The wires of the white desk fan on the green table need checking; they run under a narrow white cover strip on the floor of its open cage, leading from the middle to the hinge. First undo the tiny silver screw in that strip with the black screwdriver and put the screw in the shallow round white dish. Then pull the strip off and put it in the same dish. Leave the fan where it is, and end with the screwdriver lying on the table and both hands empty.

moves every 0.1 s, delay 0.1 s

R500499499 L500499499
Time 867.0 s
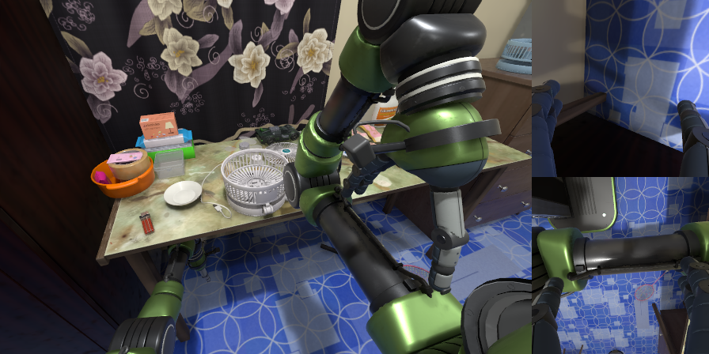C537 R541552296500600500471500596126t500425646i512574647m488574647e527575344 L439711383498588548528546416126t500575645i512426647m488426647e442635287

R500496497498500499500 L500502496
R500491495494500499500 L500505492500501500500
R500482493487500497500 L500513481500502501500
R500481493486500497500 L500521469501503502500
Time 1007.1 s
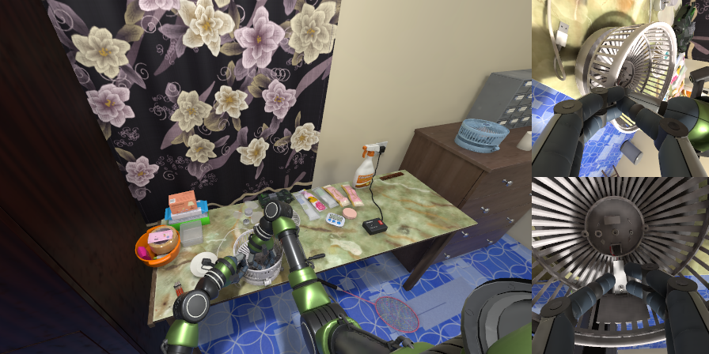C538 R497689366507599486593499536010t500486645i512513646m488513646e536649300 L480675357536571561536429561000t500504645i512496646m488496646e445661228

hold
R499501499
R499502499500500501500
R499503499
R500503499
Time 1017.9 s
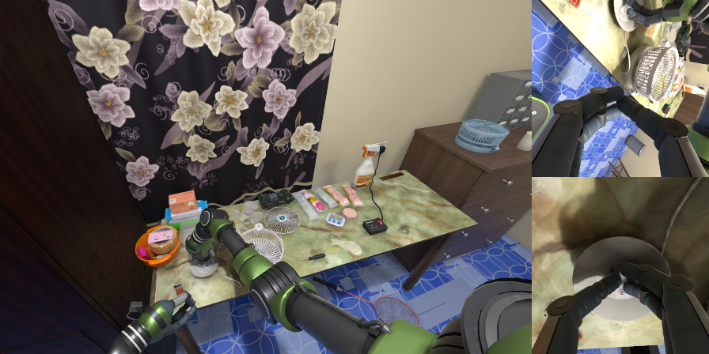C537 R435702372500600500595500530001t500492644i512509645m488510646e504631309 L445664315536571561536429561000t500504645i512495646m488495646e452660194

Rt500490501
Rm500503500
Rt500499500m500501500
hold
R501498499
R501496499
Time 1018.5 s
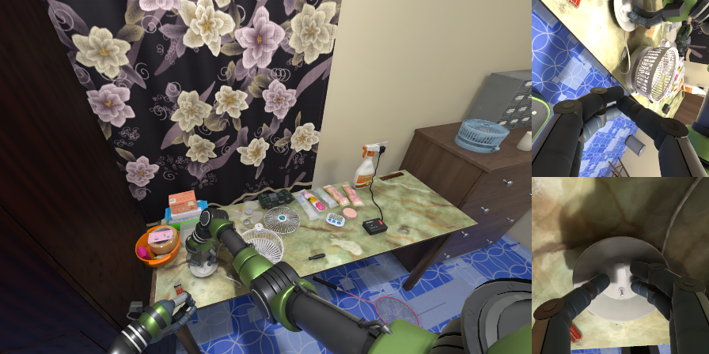C537 R435702372500600500595500530022t500480645i512519647m488519647e504631309 L445664315536571561536429561000t500504645i512495646m488495646e452660194

R501492499
R501487499
R503473497
R505461495
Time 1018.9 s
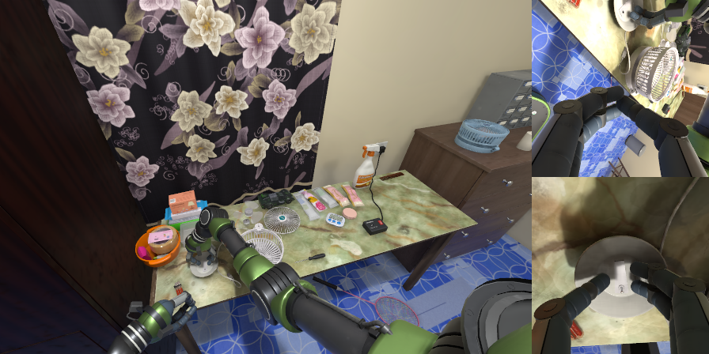C537 R435700372500600500595500530022t500480646i512519647m488519647e504632308 L445664315536571561536429561000t500504645i512495646m488495646e452660194

R506456494
R505461494
R504474495
hold
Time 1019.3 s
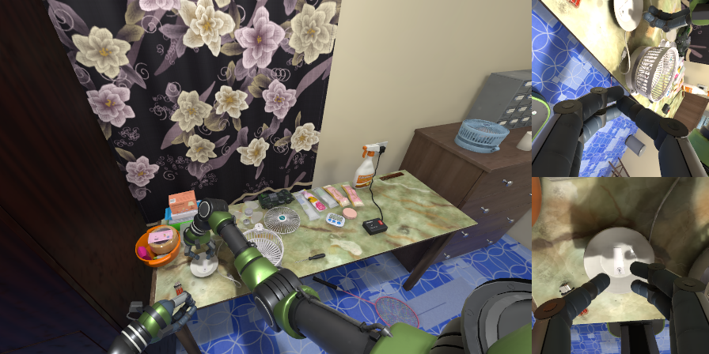C537 R437688371500600501595500530022t500480646i512519647m488519647e506635306 L445664315536571561536429561000t500504645i512495646m488495646e452660194

hold
hold
hold
hold
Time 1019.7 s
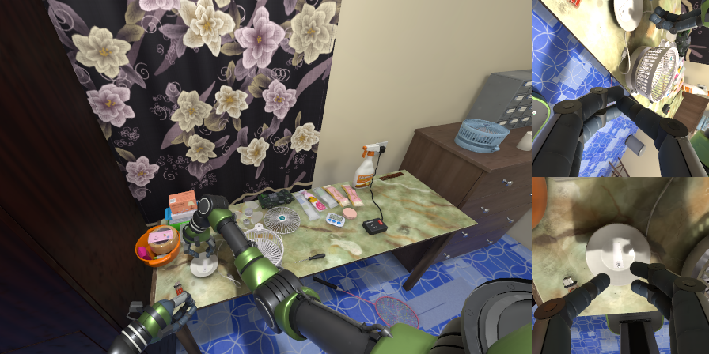C537 R437685370500600500595500530022t500480646i512519647m488519647e506635306 L445664315536571561536429561000t500504645i512495646m488495646e452660194

hold
hold
hold
hold
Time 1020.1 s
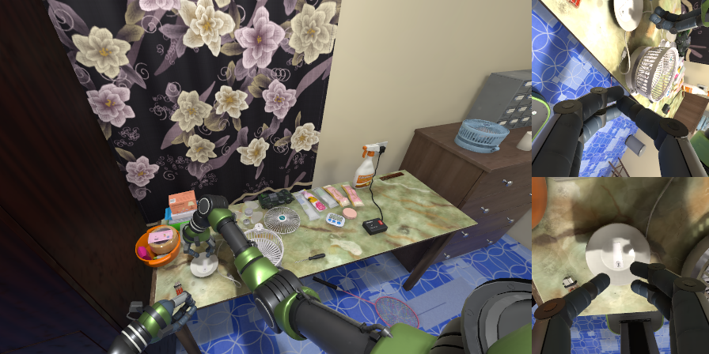C537 R437685370500600500595500530022t500480646i512519647m488519647e506635306 L445664315536571561536429561000t500504645i512495646m488495646e452660194

hold
hold
hold
hold
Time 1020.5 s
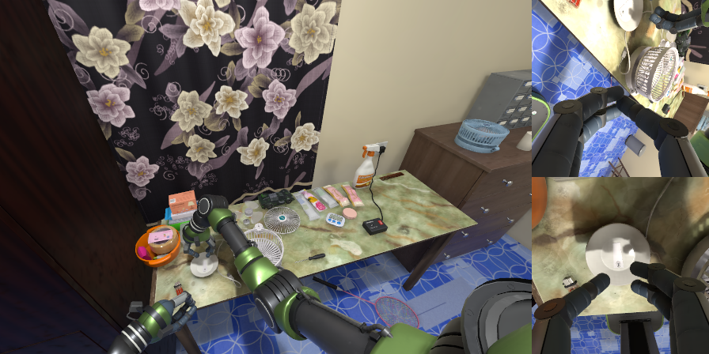C537 R437685370500600500595500530022t500480646i512519647m488519647e506635306 L445664315536571561536429561000t500504645i512495646m488495646e452660194

done
